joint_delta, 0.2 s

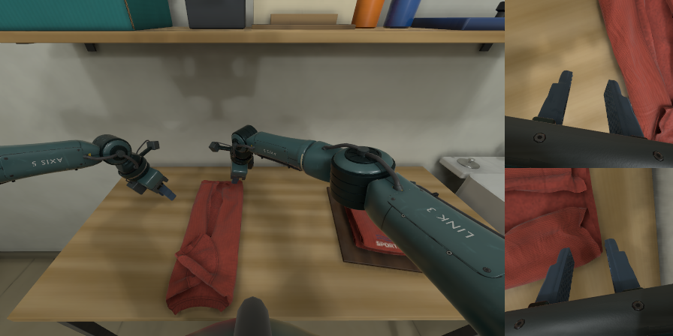R joints 83 -7 -100 38 -92 56 -46, 648 64 869, 34 22 -92, 94 2 35, 35. L joints 99 54 -116 92 -80 51 2, 538 268 887, 24 -26 -94, -52 -85 10, 36. Torso joints 378. Base. Head 0 38. Camera 116 0 1319, 79 0 -62, 0 -100 0

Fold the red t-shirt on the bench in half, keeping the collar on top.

R494513511506506488567500 L481470510463499477494503 B500500500
